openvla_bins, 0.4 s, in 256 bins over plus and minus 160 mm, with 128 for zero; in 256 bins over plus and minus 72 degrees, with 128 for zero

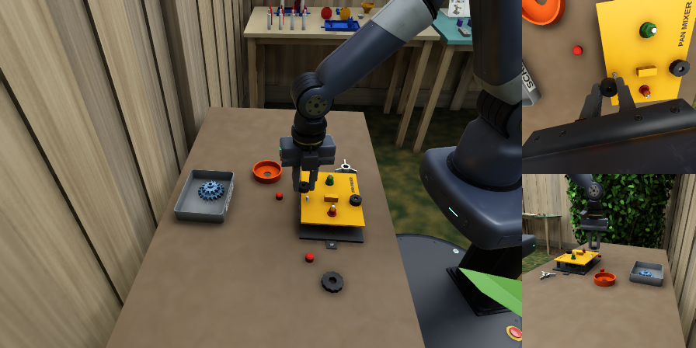R 98 25 784, 1 77 64, 100 -5 4, 25. Base. Camera 617, -2 -77 -64

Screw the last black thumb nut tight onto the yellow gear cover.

135 139 138 127 102 106 0 128 128 128
